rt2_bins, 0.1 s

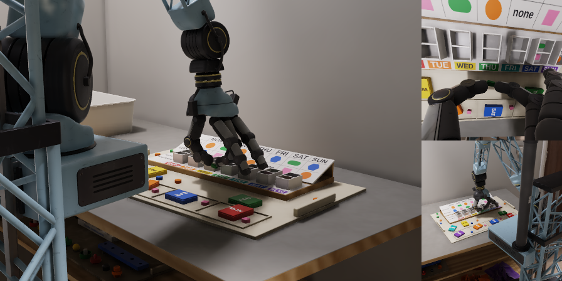R 526 14 858, 0 -10 -99, -6 -99 10, 12, tips 0 -20 158, 30 111 167, 0 15 161, -30 111 167. Camera -505 -773 1199, 77 60 -22, 61 -79 0

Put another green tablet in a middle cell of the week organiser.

0 140 138 129 129 128 127 255 128 128 128 128 128 128 128 128 128 128 128 128
